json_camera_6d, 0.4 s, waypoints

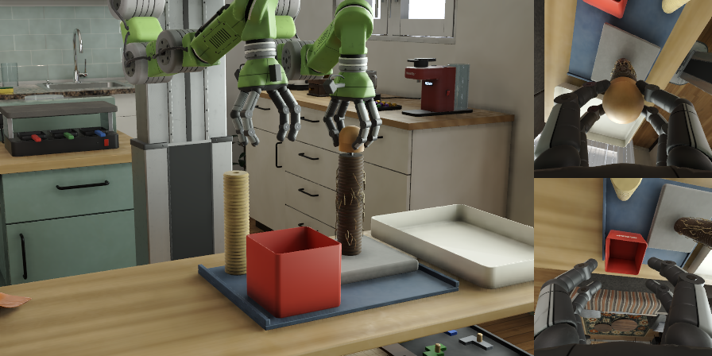R 2 -81 1443, 9 99 11, 82 -13 56, 70, tips 18 -43 147, 18 43 147, -18 43 147, -18 -43 147. L 181 -79 1597, 1 98 21, -71 -15 69, 33, tips 19 24 145, 18 -25 145, -18 -24 146, -18 25 146. Base. Camera 556, -1 -98 -22
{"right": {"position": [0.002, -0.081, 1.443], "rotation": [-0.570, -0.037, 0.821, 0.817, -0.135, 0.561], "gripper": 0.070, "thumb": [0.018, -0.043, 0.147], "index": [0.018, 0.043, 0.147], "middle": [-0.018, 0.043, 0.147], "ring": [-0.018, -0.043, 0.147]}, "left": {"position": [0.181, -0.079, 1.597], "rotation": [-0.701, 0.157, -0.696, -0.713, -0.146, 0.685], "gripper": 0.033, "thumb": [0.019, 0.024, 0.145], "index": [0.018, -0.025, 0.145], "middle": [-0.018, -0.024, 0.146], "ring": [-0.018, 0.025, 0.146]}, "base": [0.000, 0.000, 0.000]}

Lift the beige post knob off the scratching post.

{"right": {"position": [0.002, -0.081, 1.443], "rotation": [-0.570, -0.037, 0.821, 0.817, -0.134, 0.561], "gripper": 0.070, "thumb": [0.018, -0.043, 0.147], "index": [0.018, 0.043, 0.147], "middle": [-0.018, 0.043, 0.147], "ring": [-0.018, -0.043, 0.147]}, "left": {"position": [0.180, -0.082, 1.597], "rotation": [-0.622, 0.172, -0.764, -0.783, -0.129, 0.609], "gripper": 0.018, "thumb": [0.018, 0.006, 0.138], "index": [0.019, 0.006, 0.133], "middle": [-0.017, 0.006, 0.133], "ring": [-0.017, -0.007, 0.132]}, "base": [0.000, 0.000, 0.000]}
